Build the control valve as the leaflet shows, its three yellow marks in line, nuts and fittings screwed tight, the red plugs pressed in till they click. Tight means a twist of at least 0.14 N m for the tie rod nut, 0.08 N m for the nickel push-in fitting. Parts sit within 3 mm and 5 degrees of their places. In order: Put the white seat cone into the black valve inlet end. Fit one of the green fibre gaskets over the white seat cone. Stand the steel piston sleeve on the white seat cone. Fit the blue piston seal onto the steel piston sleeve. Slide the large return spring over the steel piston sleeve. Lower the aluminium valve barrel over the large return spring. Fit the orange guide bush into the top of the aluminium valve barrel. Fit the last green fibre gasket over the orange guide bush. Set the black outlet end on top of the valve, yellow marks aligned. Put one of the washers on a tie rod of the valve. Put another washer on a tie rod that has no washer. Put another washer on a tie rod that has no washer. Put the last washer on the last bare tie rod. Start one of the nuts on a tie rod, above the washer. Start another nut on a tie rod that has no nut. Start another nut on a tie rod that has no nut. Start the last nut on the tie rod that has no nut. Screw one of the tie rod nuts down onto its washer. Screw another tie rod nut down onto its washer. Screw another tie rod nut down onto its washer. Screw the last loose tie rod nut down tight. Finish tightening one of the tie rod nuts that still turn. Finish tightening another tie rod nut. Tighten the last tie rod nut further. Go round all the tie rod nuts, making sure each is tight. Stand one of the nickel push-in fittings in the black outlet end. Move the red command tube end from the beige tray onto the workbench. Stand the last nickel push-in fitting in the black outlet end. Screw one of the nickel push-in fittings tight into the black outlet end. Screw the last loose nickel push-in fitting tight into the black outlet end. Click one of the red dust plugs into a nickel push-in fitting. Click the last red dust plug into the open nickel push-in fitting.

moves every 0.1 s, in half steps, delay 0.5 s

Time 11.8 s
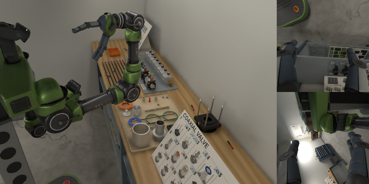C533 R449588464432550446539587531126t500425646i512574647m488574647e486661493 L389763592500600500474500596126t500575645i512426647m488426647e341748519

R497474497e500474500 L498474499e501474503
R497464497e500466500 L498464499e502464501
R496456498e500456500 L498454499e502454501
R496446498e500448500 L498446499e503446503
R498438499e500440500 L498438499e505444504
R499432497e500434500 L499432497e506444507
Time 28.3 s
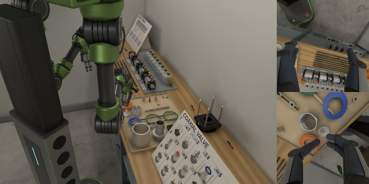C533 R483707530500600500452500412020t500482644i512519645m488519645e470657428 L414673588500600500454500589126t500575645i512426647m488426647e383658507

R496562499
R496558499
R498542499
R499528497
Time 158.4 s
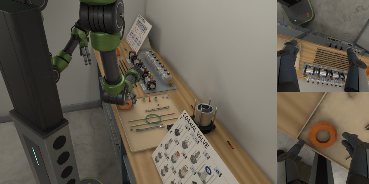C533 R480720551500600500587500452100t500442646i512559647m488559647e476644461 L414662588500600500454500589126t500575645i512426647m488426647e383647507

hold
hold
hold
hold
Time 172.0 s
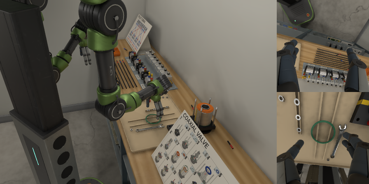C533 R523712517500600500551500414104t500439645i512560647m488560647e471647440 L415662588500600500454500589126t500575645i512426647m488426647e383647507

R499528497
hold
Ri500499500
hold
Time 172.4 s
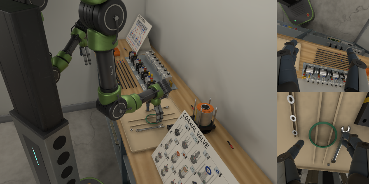C533 R523720517500600500551500414103t500440645i512560647m488559647e472647441 L415662588500600500454500589126t500575645i512426647m488426647e383647507

hold
hold
hold
Ri500498501
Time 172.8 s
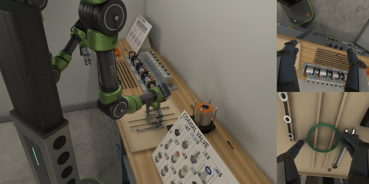C533 R523725517500600500551500414103t500440645i512560646m488559647e473647442 L414662588500600500454500589126t500575645i512426647m488426647e383647507

hold
Rm500501500
hold
hold
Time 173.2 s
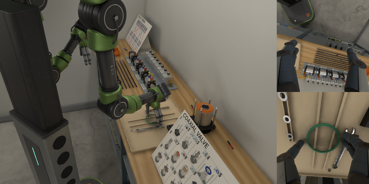C533 R523725517501600499551499414103t500440645i512560646m488559646e474647443 L414662588500600500454500589126t500575645i512426647m488426647e383647507

Rt500506500i500493500m500494500
hold
Rt500506500
Rt500506500i500492501m500493501
Rt500506500i500492501m500493501
Rt500506500i500492501m500493501
Rt500501500m500499500
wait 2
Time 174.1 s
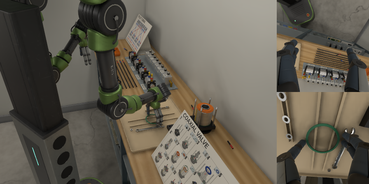C533 R523725516501600499551498414096t500445645i512558645m488557646e473647442 L415662588500600500454500589126t500575645i512426647m488426647e383647507

Ri500491501
Rt500503500i500495501
Rt500506501i500492502m500495501
Rt500509501i500491502m500493501
hold
R497496497i500490502m500492501
R499478497
R501446496t500504500i500492501
R508402496i500496500m500492500
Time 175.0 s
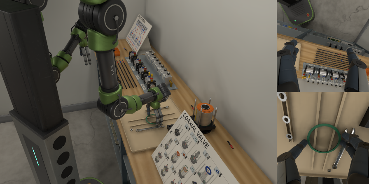C533 R523725517501600499551499414088t500451646i512558645m488554647e473647442 L414662588500600500454500589126t500575645i512426647m488426647e383647507

R510366495503500499500t500505500i500495500m500495500
R515340495503502497500t500507499i500494500m500495499
R515354495503502497500t500505500i500495500
R510400495t500505500i500496500m500496500
Rt500505500i500495500m500495500
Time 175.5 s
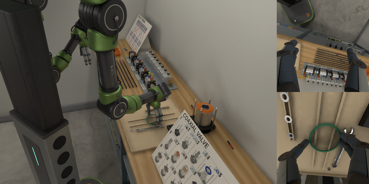C533 R523722517500600500551500414077t500455646i512550647m488549647e473647442 L415662588500600500454500589126t500575645i512426647m488426647e383647507

R501480498500500500500t500505500m500495500
Rt500505500i500495500m500495500
Rt500505500i500495500m500495500
R499498497t500505500i500495500m500495500
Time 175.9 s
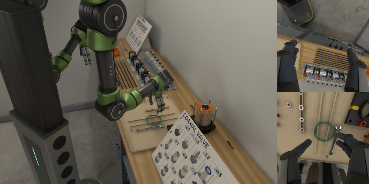C533 R525704516501600501551501414067t500461645i512545647m488544647e471647440 L414662588500600500454500589126t500575645i512426647m488426647e383647507

R499500497t500494500i500498500m500501500
R496512499500506500500t500484500i500508500m500510500
R494528500499512502500t500476500i500518500m500519500
R487558500499524502500t500476500i500522500m500522500
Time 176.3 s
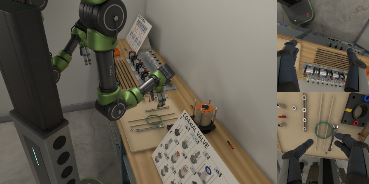C533 R526695516502600502551501414056t500466646i512540647m488538647e472647440 L415662588500600500454500589126t500575645i512426647m488426647e383647507

R483584500497534503500
R481588499497538501500
R485576501497532501500
R489550500500522500500
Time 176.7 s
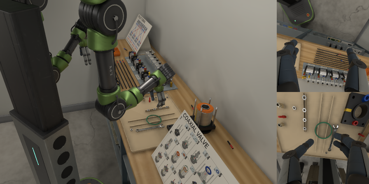C533 R526695516502600502550501414057t500464646i512538647m488538647e471647440 L415662588500600500454500589126t500575645i512426647m488426647e383647507

hold
hold
hold
hold
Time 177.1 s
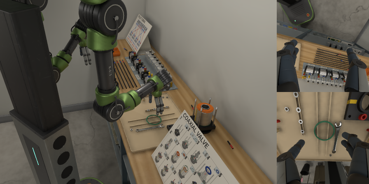C533 R524706516500600500537500407101t500441646i512559647m488558647e469647438 L415662588500600500454500589126t500575645i512426647m488426647e383647507

hold
hold
R500510496
R502522494
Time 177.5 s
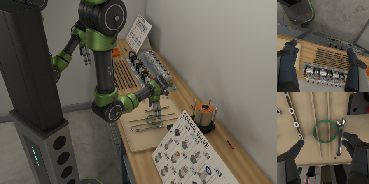C533 R523712517500600500528500404102t500440646i512559647m488559647e469647437 L415662588500600500454500589126t500575645i512426647m488426647e383647507

R503544491
R504558489
R504564489
R503558491
R500542494
R499526497
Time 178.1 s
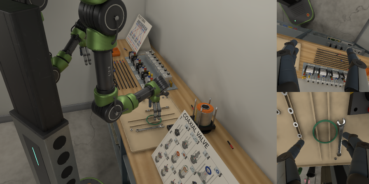C533 R523713516500600500528500404102t500440646i512559647m488559647e468647437 L415662588500600500454500589126t500575645i512426647m488426647e383647507

R499514497
hold
Ri500499500
hold
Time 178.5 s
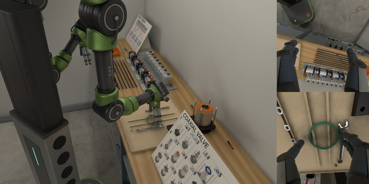C533 R524721515500600500528500404102t500440646i512559647m488559647e469647438 L415662588500600500454500589126t500575645i512426647m488426647e383647507

hold
hold
R500506496504500501500m500498501
hold
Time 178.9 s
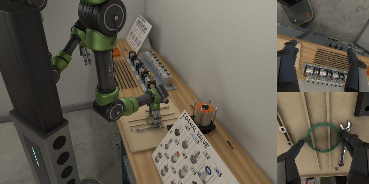C533 R524725515500600499528499404103t500440646i512560647m488560646e470647439 L414662588500600500454500589126t500575645i512426647m488426647e383647507

hold
Rt500503499i500495500m500494500
Rt500504499i500494500
Rt500504499
Rt500506500i500493501m500493501
R498506499t500506501i500493501m500492501
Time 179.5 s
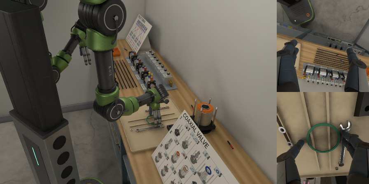C533 R524725515500600498527498404103t500440646i512560646m488560646e470647439 L414662588500600500454500589126t500575645i512426647m488426647e383647507

Rt500507501i500493501
Rt500506500i500493501
Ri500493501m500492501
Rt500504500i500493501m500492501
Rt500499500
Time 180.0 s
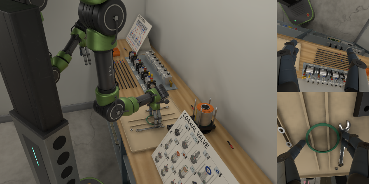C533 R524725514500600498527498404097t500445645i512558646m488558646e470647439 L414662588500600500454500589126t500575645i512426647m488426647e383647507

Ri500497501m500492501
Rt500504500i500495501m500495501
Rt500508500i500492502m500492502
Rt500509500m500491502
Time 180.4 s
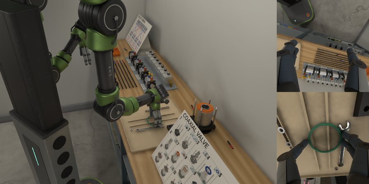C533 R524725514500600498527498404088t500452645i512557646m488557645e470647439 L414662588500600500454500589126t500575645i512426647m488426647e383647507

R498504499
R499488497t500505500i500491501
R499466497
R503424497i500491501m500491501
R508384496t500506500i500494500m500494500
R512352496502502501500t500506500i500494500m500494500
